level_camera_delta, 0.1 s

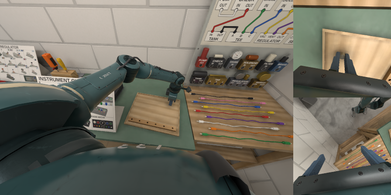R 553 133 -81, 0 100 0, -86 0 52, 110. L 169 544 455, -1 100 0, -32 0 -95, 15. Base. Head 31 47. Camera 571, 0 73 68, 100 0 0

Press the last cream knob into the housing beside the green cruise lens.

L500493500500500500485 E499500
